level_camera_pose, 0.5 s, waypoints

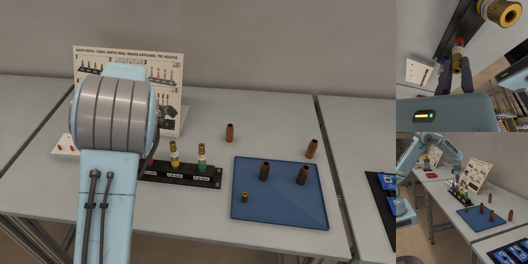R -168 573 541, 1 100 0, 63 0 -78, 17. Base. Camera 717, -2 70 71, 100 3 0
R458643385501600500563500422017 B500500500

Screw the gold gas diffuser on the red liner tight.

R456643385501600499467499406000
